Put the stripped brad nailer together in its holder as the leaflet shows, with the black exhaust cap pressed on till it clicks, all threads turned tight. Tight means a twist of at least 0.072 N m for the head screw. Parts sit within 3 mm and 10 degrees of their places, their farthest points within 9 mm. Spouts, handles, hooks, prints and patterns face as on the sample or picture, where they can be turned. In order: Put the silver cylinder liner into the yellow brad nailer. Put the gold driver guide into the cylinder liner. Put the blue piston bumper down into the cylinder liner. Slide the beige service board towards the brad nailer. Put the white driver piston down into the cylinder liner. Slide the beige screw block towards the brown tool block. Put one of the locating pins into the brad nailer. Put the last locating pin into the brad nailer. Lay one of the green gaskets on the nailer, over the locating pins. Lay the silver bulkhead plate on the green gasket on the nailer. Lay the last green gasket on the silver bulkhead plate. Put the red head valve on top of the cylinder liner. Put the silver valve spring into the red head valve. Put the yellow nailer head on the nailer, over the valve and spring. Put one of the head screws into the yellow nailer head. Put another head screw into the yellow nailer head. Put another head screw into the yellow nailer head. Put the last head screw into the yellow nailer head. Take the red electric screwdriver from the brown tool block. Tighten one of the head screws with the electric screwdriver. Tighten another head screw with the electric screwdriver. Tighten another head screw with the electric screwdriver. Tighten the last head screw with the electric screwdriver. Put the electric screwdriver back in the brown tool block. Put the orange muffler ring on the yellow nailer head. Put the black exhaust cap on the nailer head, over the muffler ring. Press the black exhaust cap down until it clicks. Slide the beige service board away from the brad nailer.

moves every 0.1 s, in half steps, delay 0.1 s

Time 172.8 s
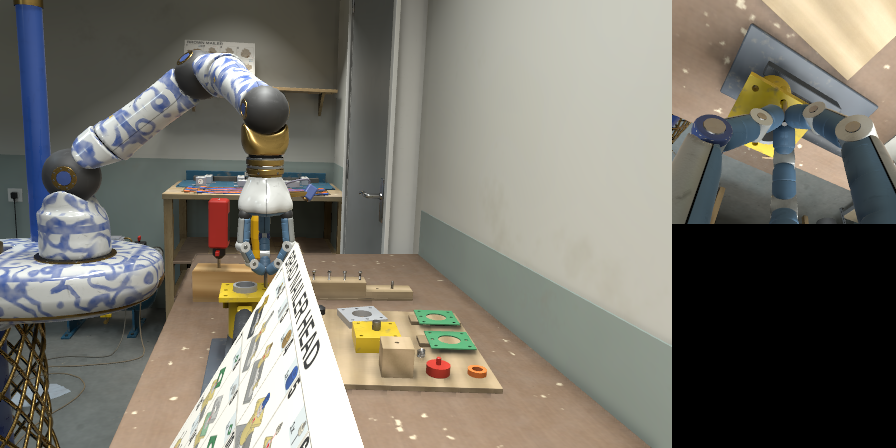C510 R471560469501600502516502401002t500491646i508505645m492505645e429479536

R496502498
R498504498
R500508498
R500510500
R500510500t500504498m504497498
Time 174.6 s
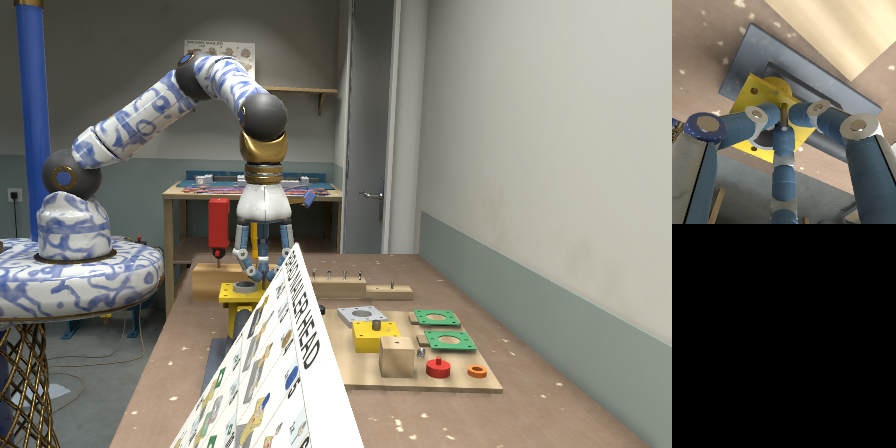C510 R470562469501600502516502401010t500487646i511507646m489506646e429480536

R500476500498500502500t500498501
R500476500496500502500
R500482500
hold
hold
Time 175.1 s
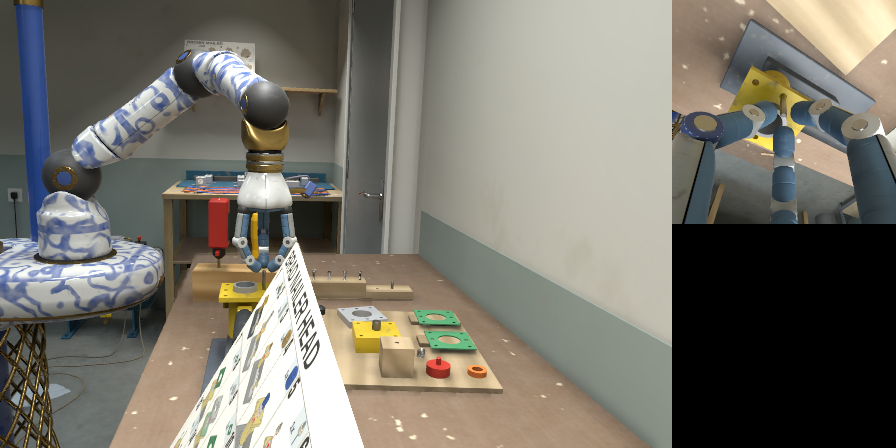C510 R470557469500600500516500401014t500485647i513508646m488507647e428478537

R502500500
hold
hold
Rt500506500i496497500m504498500
hold
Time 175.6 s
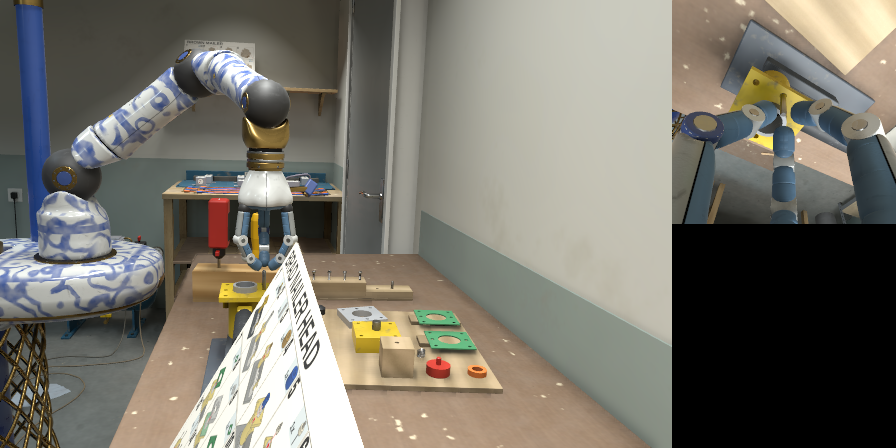C510 R470557469500600500516500401014t500485647i513508647m488507647e428478537

Rt500506500i496497500m505497500
Rt500506500i495497500m505497500
Rt500506500i495498500m505497500
Ri495497500m505497500
R500502500t500506497i494496497m506496497
